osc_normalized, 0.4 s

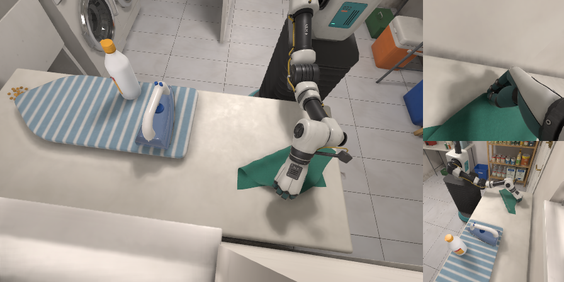R 778 -176 46, 18 19 -97, 90 -42 8, 0, tips 16 41 124, 22 52 126, 4 46 125, -12 47 122, -28 49 109. Camera 943 -436 709, -44 -3 -90, -13 99 3

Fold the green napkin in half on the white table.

[-0.120, -0.381, 0.022, 0.043, 0.064, -0.188, 1.00, 0.000, 0.000, 0.000, 0.000, 0.000, 0.000, 0.000, 0.000, 0.000, 0.000, 0.000, 0.000, 0.000, 0.000, 0.000]
